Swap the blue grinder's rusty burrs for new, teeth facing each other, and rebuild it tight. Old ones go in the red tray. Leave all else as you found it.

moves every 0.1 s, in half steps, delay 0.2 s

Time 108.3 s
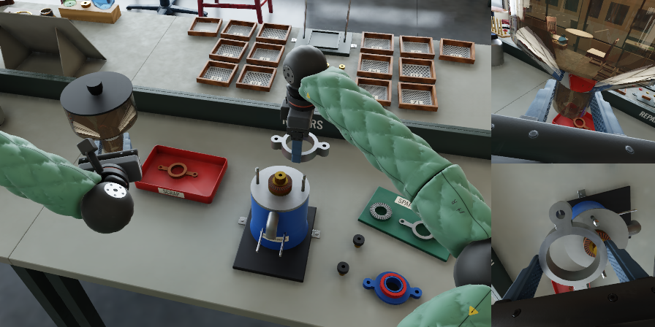C546 R532687445500600500475500403083e582647329 L425662426482516597598500519047e322600391

R579536556e479524532
R567560548
R554584537
R536600524
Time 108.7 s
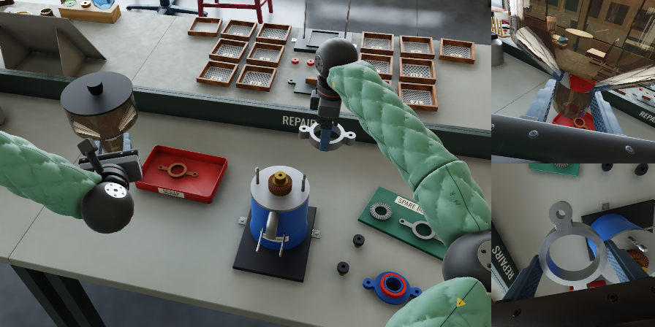C546 R548696456500600500475500403083e580650333 L425661425482516597598500519047e322600391

R524604517
R519604512
R519606512
R520608514
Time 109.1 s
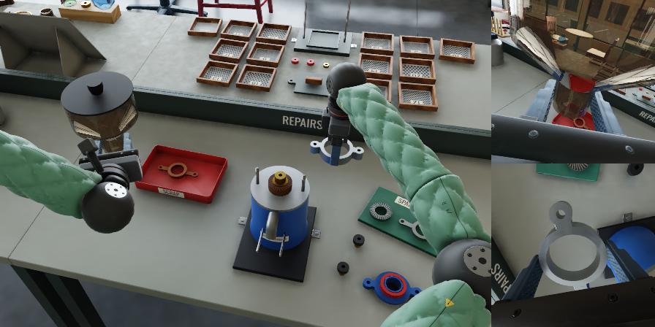C546 R553716460500600500475500403083e580660335 L425661426482516597598500519047e322600391

R519604512
R516600509
R510586506
R503566503e480538521
